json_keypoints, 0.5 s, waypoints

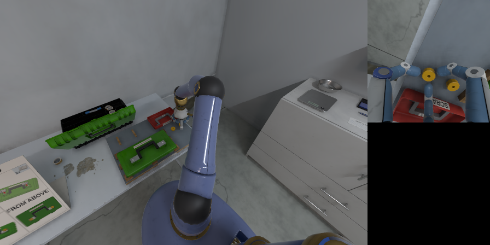R 462 -324 35, 0 1 -100, 16 99 1, 37, tips 0 -27 132, 23 13 132, -23 13 133. Base. Camera -2 96 724, 49 -47 -73, -69 -72 0
{"arm": {"points": [461.5, -324.6, 155.0, 457.7, -351.6, 34.7, 466.5, -295.4, 35.2], "thumb": [0.0, -26.5, 132.0], "index": [22.7, 12.9, 132.4], "middle": [-23.4, 12.8, 132.9]}, "base": [0.0, 0.0, 0.000]}

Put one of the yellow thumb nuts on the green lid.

{"arm": {"points": [461.4, -324.4, 146.7, 458.4, -347.2, 26.5, 466.0, -300.0, 26.9], "thumb": [0.0, -21.5, 133.0], "index": [18.7, 10.9, 132.4], "middle": [-18.4, 10.8, 132.9]}}
